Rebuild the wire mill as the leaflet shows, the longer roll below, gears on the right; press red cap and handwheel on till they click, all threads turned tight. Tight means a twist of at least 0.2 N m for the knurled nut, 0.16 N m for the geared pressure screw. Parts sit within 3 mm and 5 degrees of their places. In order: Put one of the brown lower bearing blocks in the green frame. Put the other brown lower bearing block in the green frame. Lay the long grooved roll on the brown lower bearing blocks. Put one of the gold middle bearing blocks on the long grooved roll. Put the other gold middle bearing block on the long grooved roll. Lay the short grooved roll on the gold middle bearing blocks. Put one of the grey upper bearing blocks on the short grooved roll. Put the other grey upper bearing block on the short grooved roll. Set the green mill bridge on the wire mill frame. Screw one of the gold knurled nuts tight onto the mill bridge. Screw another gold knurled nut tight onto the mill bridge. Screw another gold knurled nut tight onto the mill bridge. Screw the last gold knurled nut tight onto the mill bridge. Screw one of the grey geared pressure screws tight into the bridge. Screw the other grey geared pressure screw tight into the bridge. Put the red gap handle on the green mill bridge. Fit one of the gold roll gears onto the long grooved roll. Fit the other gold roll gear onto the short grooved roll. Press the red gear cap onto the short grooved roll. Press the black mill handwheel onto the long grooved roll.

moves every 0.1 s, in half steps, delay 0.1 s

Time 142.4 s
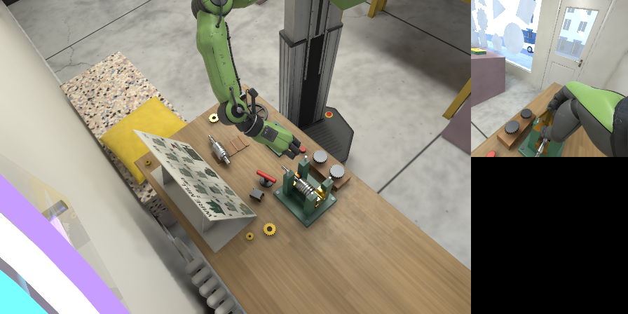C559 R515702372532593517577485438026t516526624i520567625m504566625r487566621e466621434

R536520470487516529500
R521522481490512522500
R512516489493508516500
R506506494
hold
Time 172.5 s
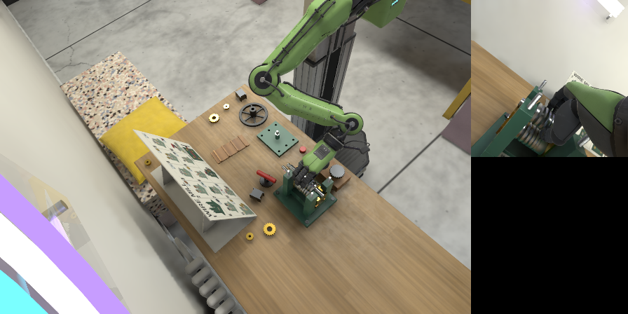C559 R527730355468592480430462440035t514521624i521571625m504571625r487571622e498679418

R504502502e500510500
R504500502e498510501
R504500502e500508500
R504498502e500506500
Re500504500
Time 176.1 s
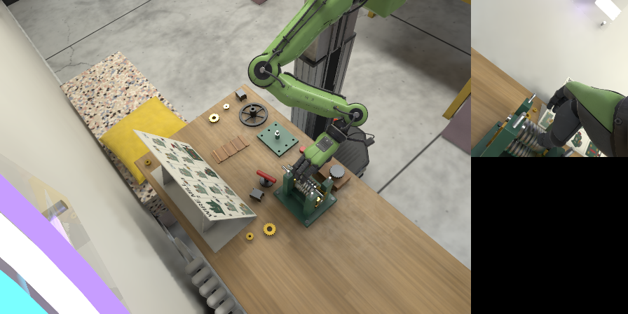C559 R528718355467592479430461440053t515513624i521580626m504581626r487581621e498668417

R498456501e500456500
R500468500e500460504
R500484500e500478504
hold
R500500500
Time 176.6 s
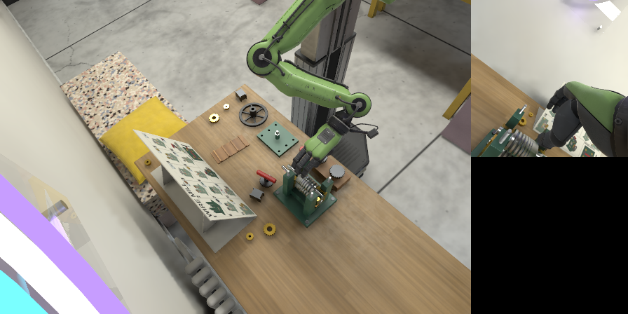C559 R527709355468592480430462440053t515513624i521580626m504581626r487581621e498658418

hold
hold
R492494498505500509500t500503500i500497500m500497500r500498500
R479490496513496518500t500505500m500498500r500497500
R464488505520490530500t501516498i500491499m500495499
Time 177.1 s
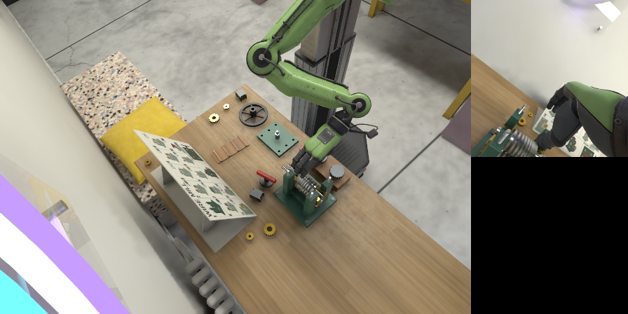C559 R526708355466592481431462439052t515513624i521580626m504580626r487581621e498658417

R453492518523486535500t500504499i500497499m500498499
R443504529519482533500t500497500i500501500m500499500
R438520536512482525500
R438534529502488511500
R443544517493496495500i500501500
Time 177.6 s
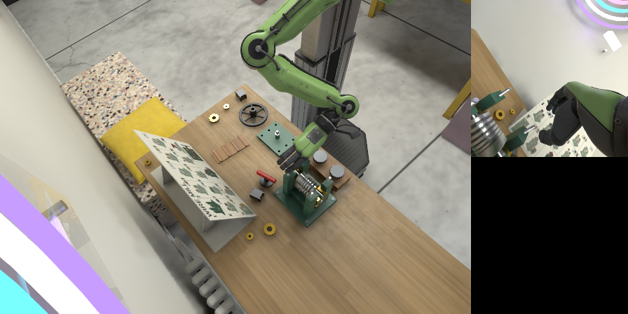C559 R512709361444582489451456424044t515518624i521576625m504577625r487578621e493646416

R448548502486502483500
R451548496481506476500
R450548490478510471500
R448548486481512467500
R449552483485508467500
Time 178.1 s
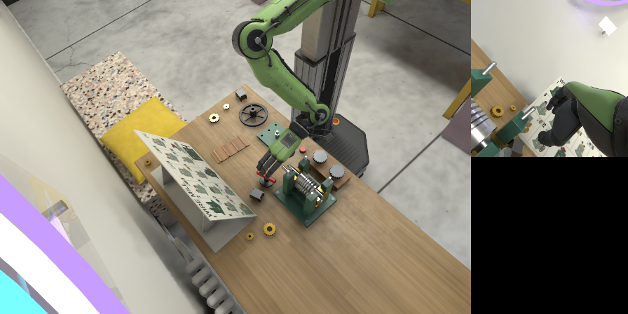C559 R498721361456587478443454432046t515516624i521577625m504577626r487578621e491636415

R453552483493504467500
R461548485502496471500
R472546488511490475500
R484542493518482480500
R490538499521478485500
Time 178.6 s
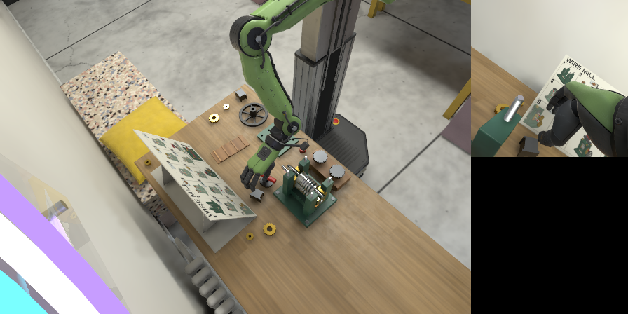C559 R488735357482595476432470433046t515516624i521577625m504577626r487578621e490633414

R496528500519480489500
R499518503514486492500
R501506502507492496500
hold
R501500502
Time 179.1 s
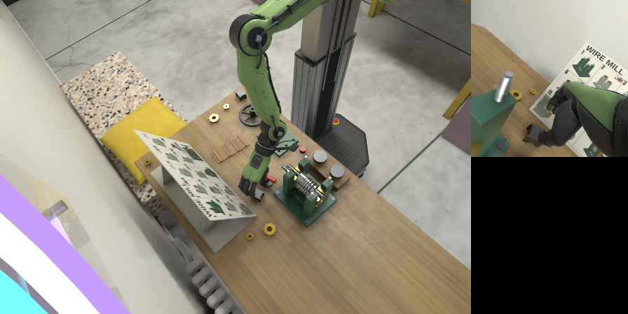C559 R487741357494599488441487421046t515516624i521577625m504577626r487578621e490632414

hold
hold
hold
R500506500e499508503
R502514499e499516503
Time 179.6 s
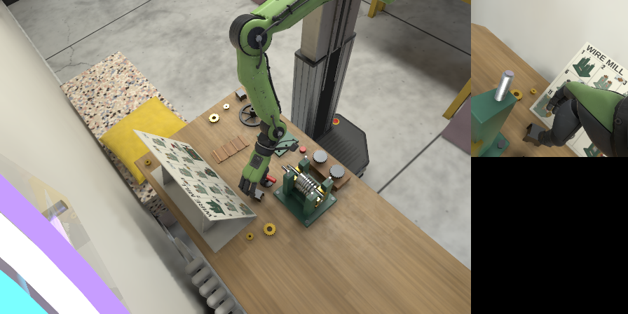C559 R487741357494599488441487421046t515516624i521577625m504577626r487578621e490632414

R500514500e500514500
Re501506497
hold
hold
R500506500502498496500t500501500i500499500m500499500r500499500
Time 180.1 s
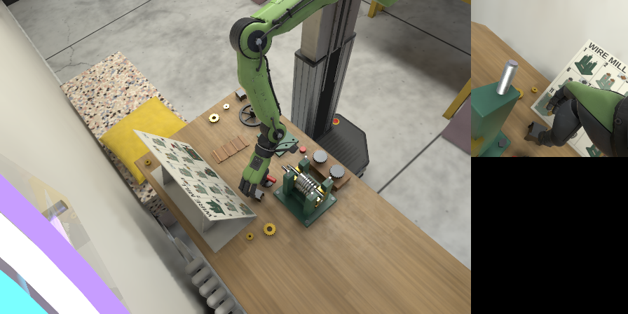C559 R487744357494599488441487421046t515516624i521577625m504577626r487578621e490635414

R498512497504496491500t500504500i500498500m500498500r500498500
R497516495506494487500t500501500i499500500m500499500
R497518495505492485500i500499500
R498518497505490485500
R499516498505490485500
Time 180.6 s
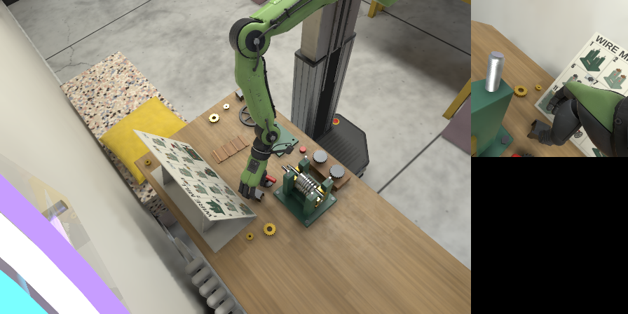C559 R486747357503600492444495418043t515518624i521576625m504576625r487577621e489637417

R498520501502492487500
R498524501498492489500
R498530501496494493500
R500534500495496496500
R503530501496498498500
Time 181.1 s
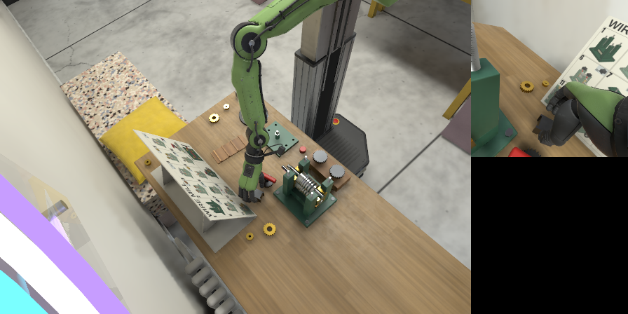C559 R486753357514599493450501413043t515518624i521576625m504576625r487577621e488646424

R504520500497500499500
R502510499
hold
R500500500
hold
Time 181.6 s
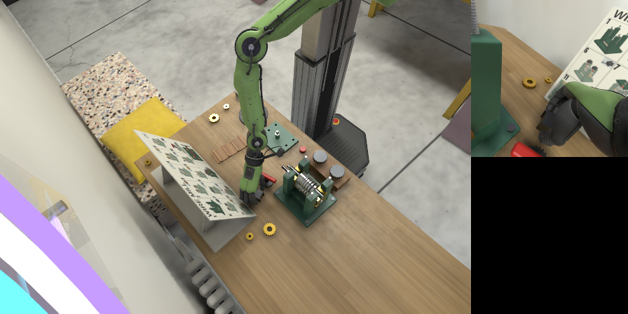C559 R487758357515598491451500413043t515518624i521576625m504576625r487577621e489653428

Rt500504500i500496500m500495500r500496500
Rt500511500i500489500m500488500r500488500
Rt500502500i500499500m500499500r500494500
Rt500509498i500495499m500498499r500494500
Rt500499500i500498500m500499500r500496500
Rt500508499i500493499m500494499r500494500
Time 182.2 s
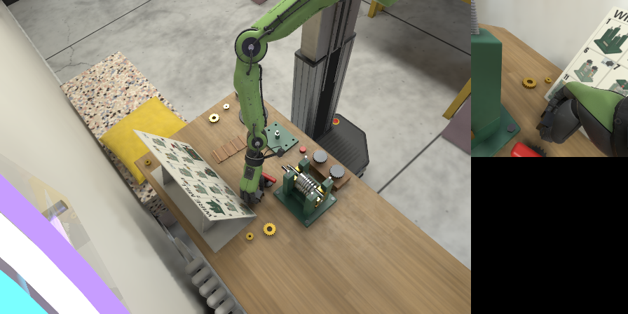C559 R487758357515598491451500413030t515525624i521569625m504570625r487568622e489653428

Rt501516496i500490498m500493498r500497499
Rt502523494i499488497m500493498r501497499
Rr501496499
Rt501522493i499488496m501493498r501497499
Rr500497499
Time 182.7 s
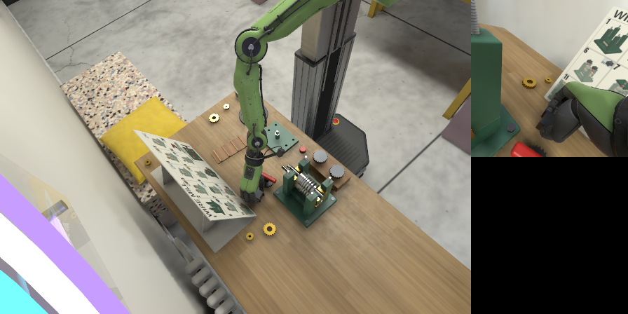C559 R487758357515598491451500413026t516526624i520567625m504566625r488565622e489653428

hold
Ri500488497
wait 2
R497484499
R497468499505502501500
R499454498506504503500
R503450498508506507500
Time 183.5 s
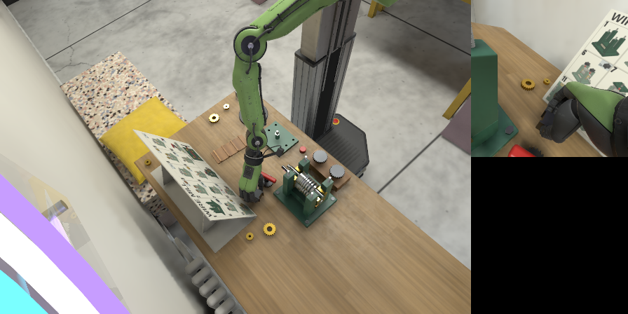C559 R486755357515599492450501413025t516526624i521567625m504566625r487565622e488649426

R511458496504506514500
R519470493498504520500
R526480478501488509500
R533484462508468493500
R536480451513458486500
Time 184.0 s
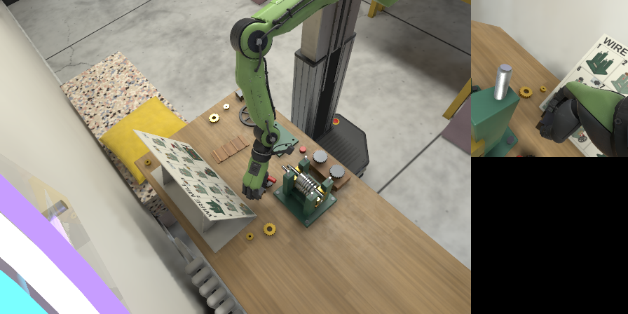C559 R489746354505600495450498414025t516526624i521567625m504566625r487565622e490635413

R538472446511454487500t499521493i500487496m500494498
R541458439508452491500
R546446436509450495500
R551436433509448499500
R559430434507448500500
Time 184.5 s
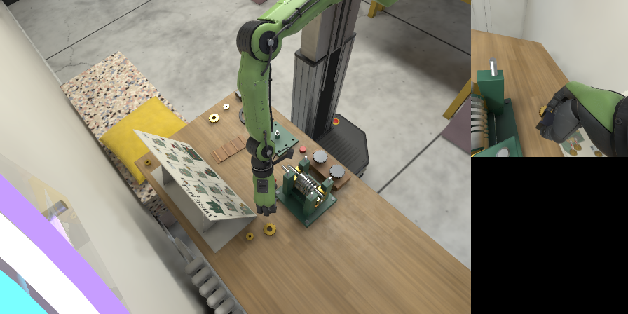C559 R500737340514599509491510401026t516526624i521567625m504566625r487566622e497629403

R571430436506448503500
R582432446505448504500
R593436460503450501500
R600440477501454495500
R605450502501458486500
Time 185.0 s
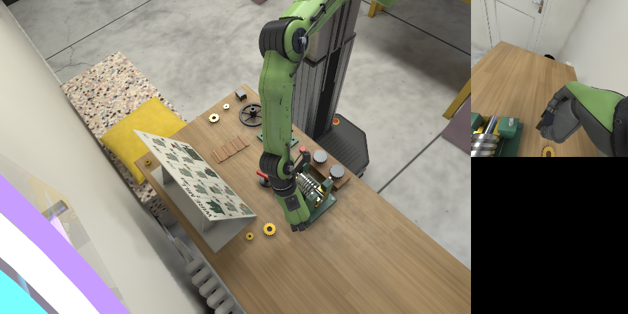C559 R520719325505598519537516409026t515526624i521567625m504566625r487566622e511618389

R606460524499460478500
R605466541498464473500
R603468549498466473500
R602466552499464478500
R599464551498462485500
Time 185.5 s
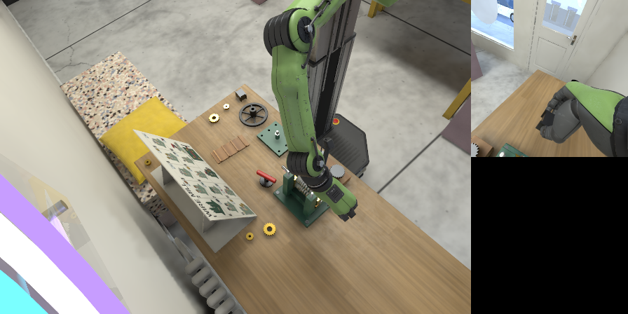C559 R548709330515596522570505429026t515526624i521567625m504566625r487566622e512613388

R579470540499468491500
R551478528500478496500
R525488515501488497500
hold
hold
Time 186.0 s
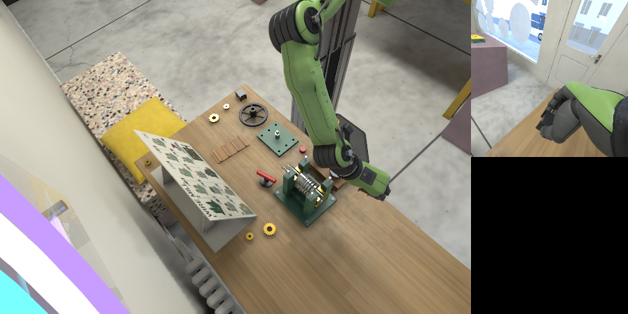C559 R566702339516596525585499448026t515526624i521567625m504566625r487566622e515609387

hold
B500500498
B500500488
B500500471
R496500500499500498500 B500500454
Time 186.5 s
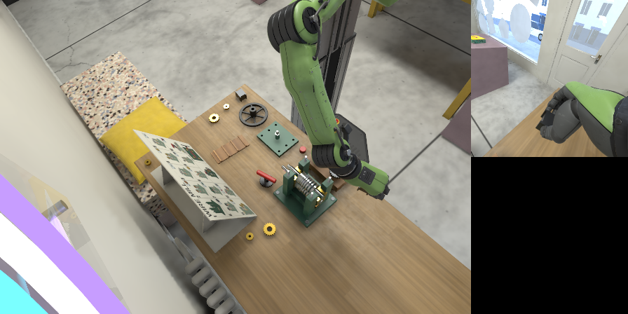C559 R564702340517595525585499447026t515526624i521567625m504566625r487566622e513609388

B500500446
B500500449
B500500461
B500500480
R508498498
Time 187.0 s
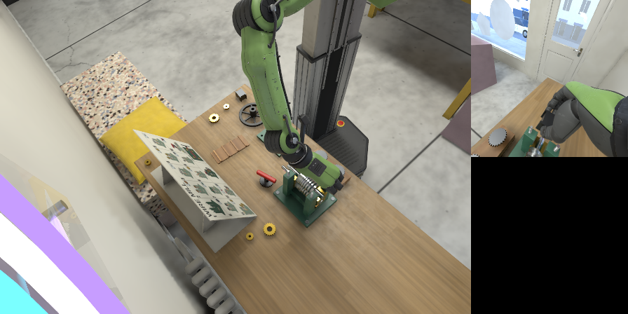C559 R536702346522595521575498433026t515526624i521567625m504566625r487566622e495609402

hold
hold
hold
hold
hold
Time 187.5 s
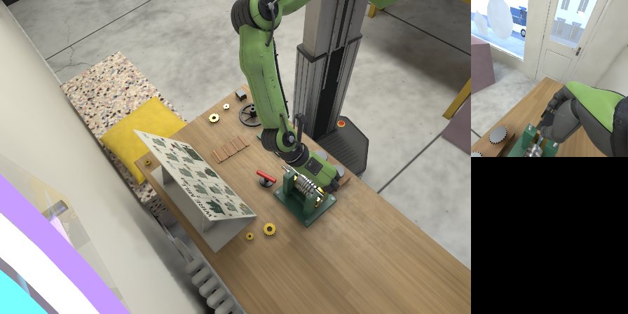C559 R536702346521595521574498433026t515526624i521567625m504566625r487566622e495609402

hold
hold
R500506500t501522493e500506500
R500518500e500520500
R500526500e500528500
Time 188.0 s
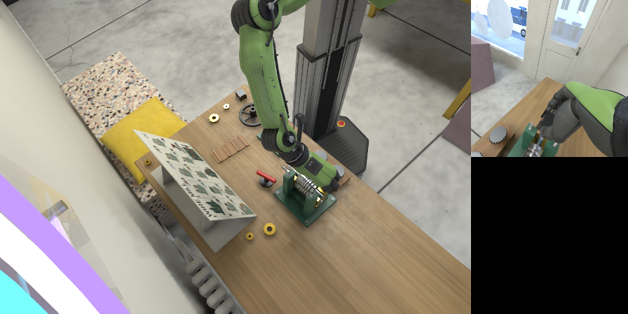C559 R536703346521595521574498433026t515526624i521567625m504566625r487566622e495611402

R502522499e500522500
hold
hold
hold
hold
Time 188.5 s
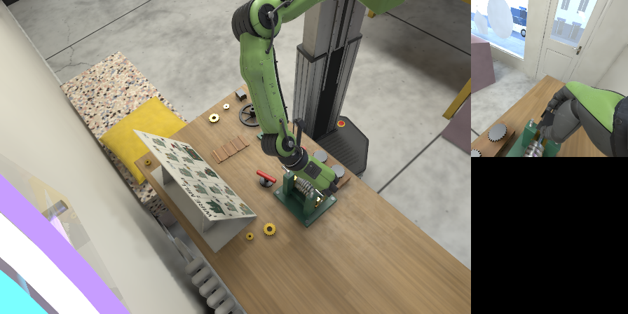C559 R536707346522595521574498433026t515526624i521567625m504566625r487566622e495614402

hold
R500506500499502503500
R503512501496504505500
R505518501492506507500
R505524501492510509500
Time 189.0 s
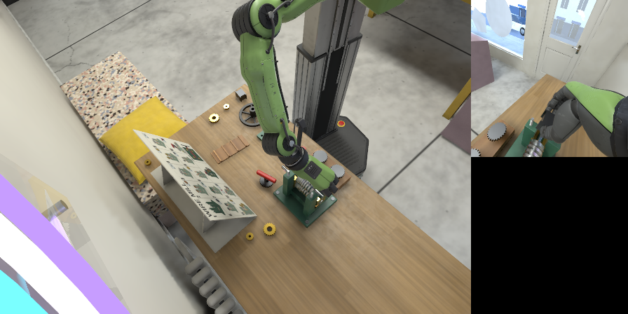C559 R536709346520596520573499432026t515526624i521567625m504566625r487566622e495614402

R505526504492510509500
R505524504492510509500
R504518502493508508500
R501510502495504507500
R501504502498502504500
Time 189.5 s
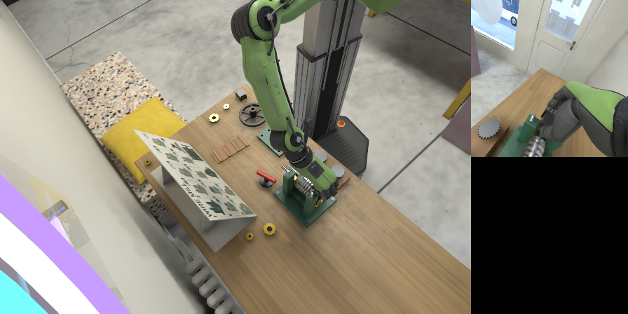C559 R537715346514598512568499426026t515526624i521567625m504566625r487566622e494616403

hold
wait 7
R502498499
hold
hold
hold
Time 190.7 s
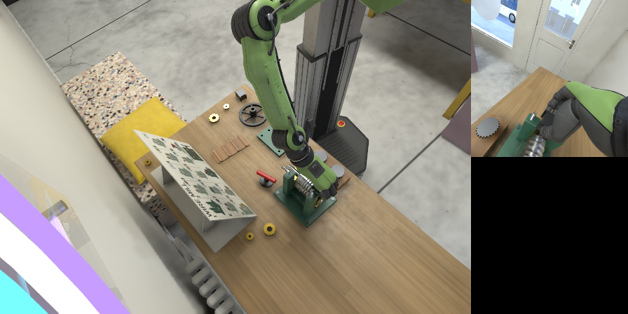C559 R537716346512599511567500426026t515526624i521567625m504566625r487566622e494615403

R502498499
R503496498497498499500
hold
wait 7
R502500499
R502502499
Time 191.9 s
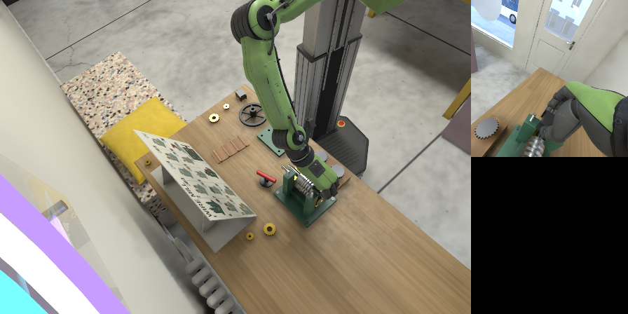C559 R537715346513599510567499426026t515526624i521567625m504566625r487566622e494615403

R500504500e502506499
R500506500e502508499
R500508500e502510499
R502508499e502508499
R502506499e502508499
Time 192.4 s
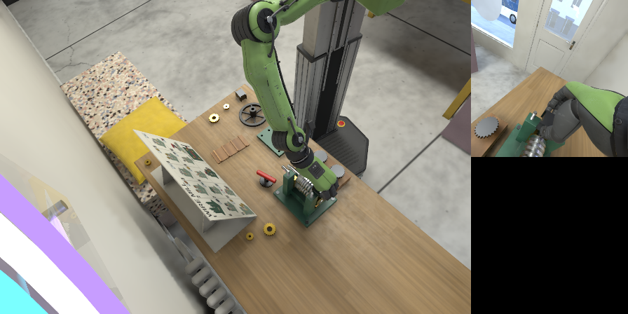C559 R537717346513599510567499426026t515526624i521567625m504566625r487566622e494617403

R503506501e502508499
R501506502e502506499
Re502506499
R502502499
hold
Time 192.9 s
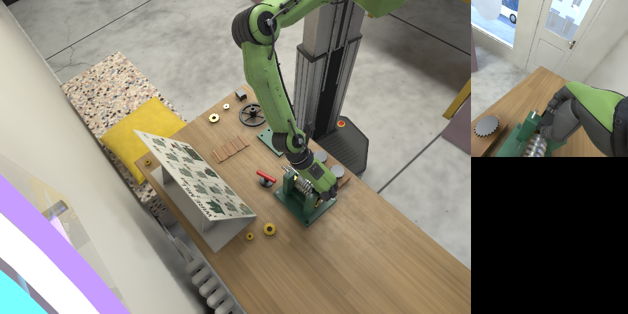C559 R537719346513599510567499426026t516526624i521567625m504566625r487566622e494619403

R500500500500500500500
hold
hold
R502498499
R502500499
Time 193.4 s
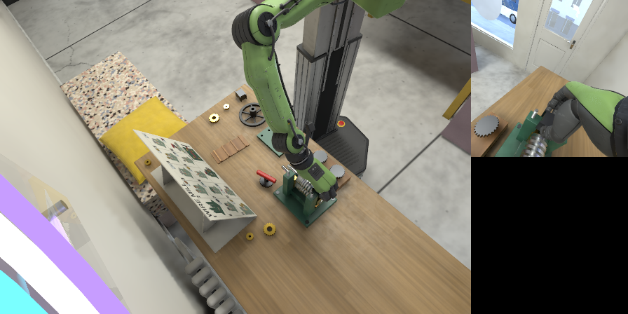C559 R537719346513599510567499426026t516526624i521567625m504566625r487566622e494619403

R502510499e502512499
R502524499e500526500
R502530499e500532500
R502524499e502524499
hold
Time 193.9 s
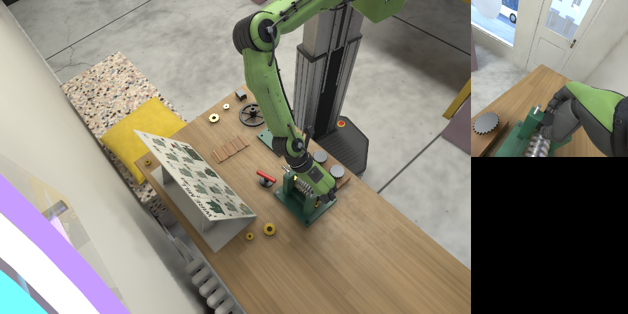C559 R537724346513599510567499426026t516526624i521567625m504566625r487566622e494624403

Rt501522493m500495499
hold
hold
R500498500
hold
hold
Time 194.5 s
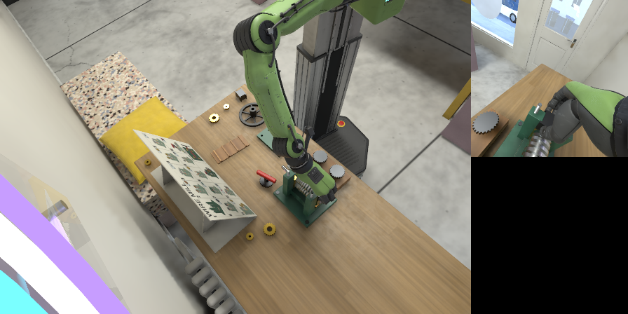C559 R537725346512599510567499426026t516526624i521566625m504566626r487565621e494625403

hold
Ri499489497r501498500
R502500499t501511498i500495499m500498500r500499500
Rt500499500i501500500m500501500r499500500
Rt500498500i500502500m500502500r500501500
Rt500497500i500503500m500503500r500503500
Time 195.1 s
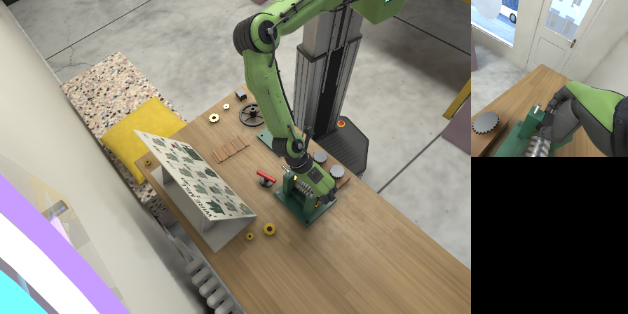C559 R537725346513599510567499426029t516523624i522568625m504567626r487566622e494625403

Rt500497500i500504500m500504500r500505500
Rt500496500i500504500m500506500r500507500
Rt499496500i500503500
Rt499496500i499502500m500503499
hold
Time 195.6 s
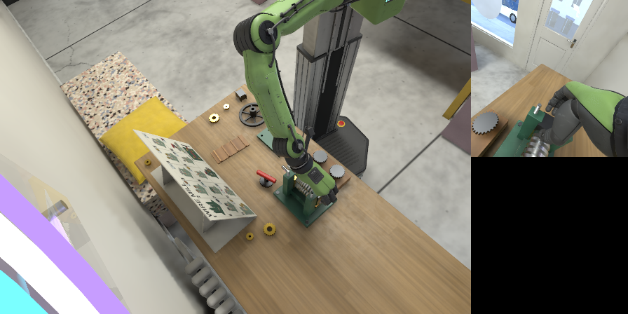C559 R537725346512599510567499426039t515519624i521573625m504574626r487574622e494625403

Ri500501500
hold
Rt499499501
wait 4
R500490500t499500500e500490500
R500474500t499500500e500472500
R501456502t500502499e500460500
R499446503e500454500
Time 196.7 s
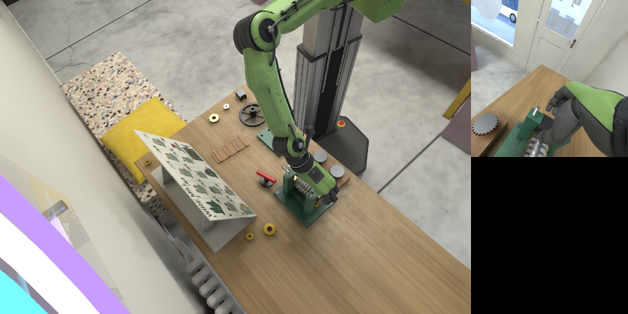C559 R537722345512599510567499426041t514518625i521574625m504574625r487574622e494622402

R499446503t501501500e500454500
R499452503e500456500
R499464503e500458500
R499482503e500478500
hold
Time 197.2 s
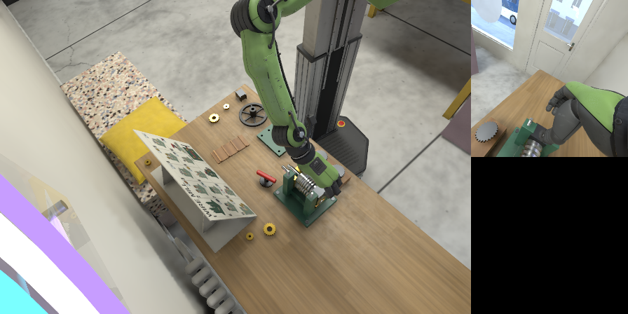C559 R537710346513599510568499426040t515519625i521574625m504574625r487574622e494610403

hold
hold
hold
hold
B495500500
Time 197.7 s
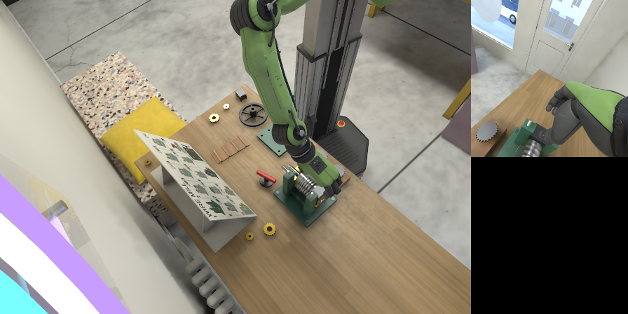C559 R537709346513599510567499426040t515519625i521574625m504574625r487574622e494609403

B485500499
B473500499
B462500498
B452500498
B444500498
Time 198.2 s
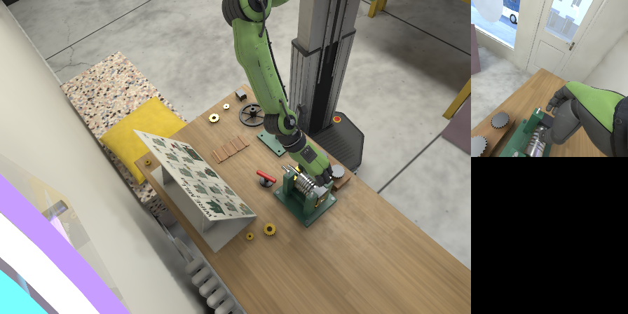C559 R531709357512599510567499426040t515519625i521574625m504574625r487574622e489609412

B439500498
B435500497
B433500496
B434500496
B438500497
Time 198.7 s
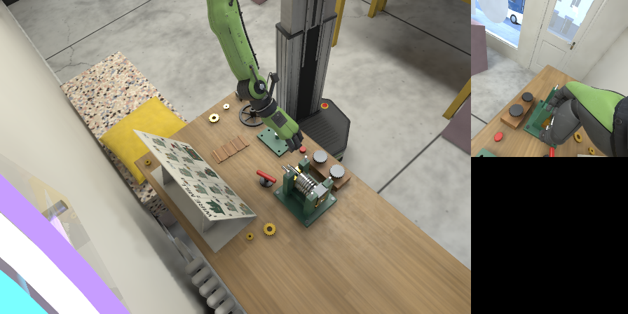C559 R513709387513599510566499425040t515519625i521574625m504574625r487574622e472609442

B443500497
B451500498
B460500498
B470500499
B481500499
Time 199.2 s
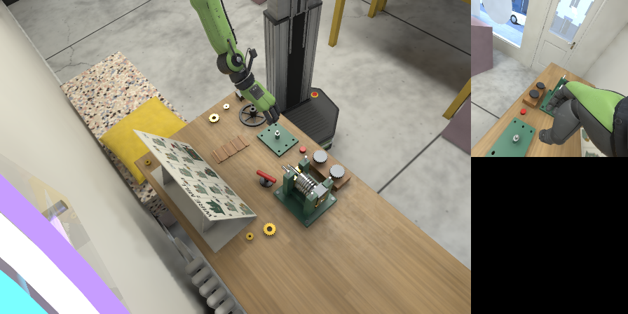C559 R499709412513599509566498425040t515519625i521574625m504574625r487574622e458609468

B492500501
B499500508
B501500515
B501500515
hold
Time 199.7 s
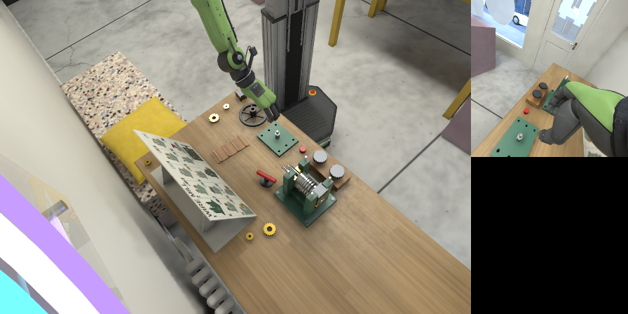C559 R501709413513599510568499426040t515519625i521574625m504574625r487574622e457609470

hold
hold
hold
hold
hold
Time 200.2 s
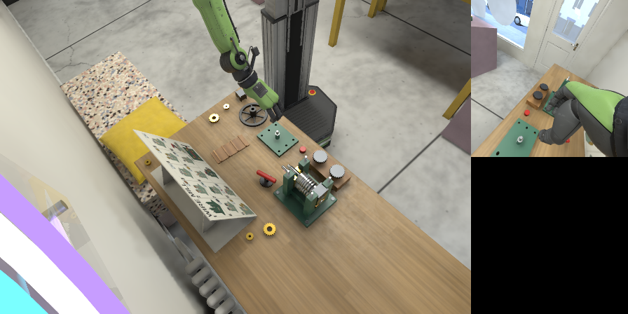C559 R502709413512599510568499427040t515519625i521574625m504574625r487574622e459609469

hold
hold
R498512508500510500500t500497500i500504500m500503500r500504500
R494528517501522497500
R489544529501536497500
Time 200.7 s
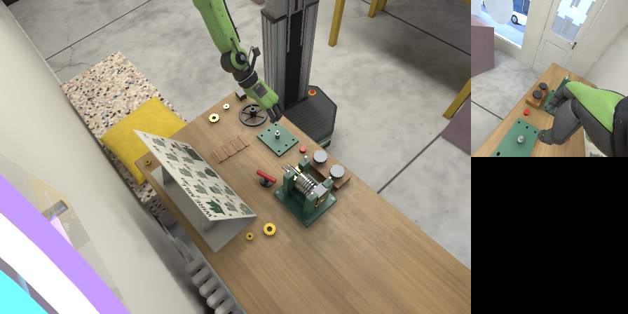C559 R502711414513599510564499424043t515518625i521576625m504576625r487576622e458610470

R485550539501546495500
R482550545501550495500
R481548548502550496500
R480544549502548496500
R480540549502548496500
